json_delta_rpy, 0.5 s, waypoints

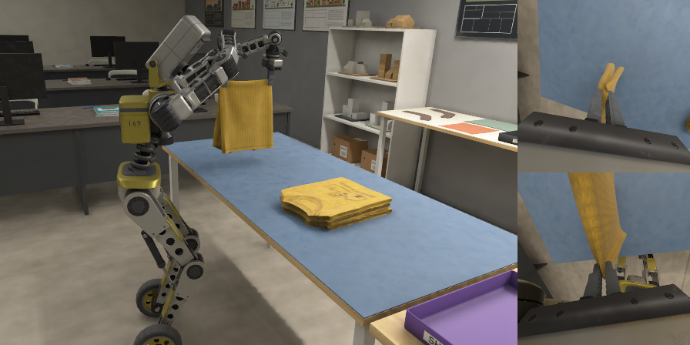R 318 186 391, -6 18 -98, 28 -94 -19, 8. L 549 255 390, -5 19 -98, 28 -94 -19, 8. Base. Camera 12 -1770 646, 23 92 -32, 97 -23 3

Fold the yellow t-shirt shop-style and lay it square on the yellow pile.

{"right": {"position": {"x": -0.1, "y": 0.0, "z": 0.2}}, "left": {"position": {"x": -0.1, "y": 0.0, "z": 0.2}, "grip": 0.07}, "base": {"forward": 0.2, "left": 0.0, "turn_left": 0.0}}
